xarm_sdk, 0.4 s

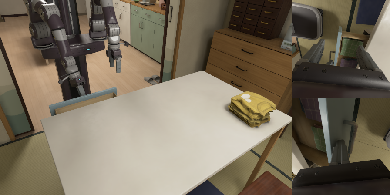R 448 -78 733, 45 13 -88, -85 -24 -47, 0. L 473 132 893, 1 0 -100, 100 0 1, 84. Base. Camera 1497 -314 1420, -69 46 -56, 53 85 4
right.set_servo_cartesian([448.0, -77.5, 733.3, -151.8, 0.4, -74.2])
right.set_gripper_position(0)
left.set_servo_cartesian([472.8, 132.2, 892.6, 179.6, -0.1, 89.9])
left.set_gripper_position(763)
base.move(0.0, 0.0, 0.0)

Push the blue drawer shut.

right.set_servo_cartesian([482.0, -77.7, 734.1, -148.8, 0.2, -75.2])
left.set_servo_cartesian([473.2, 131.9, 892.3, 179.7, -0.2, 89.9])
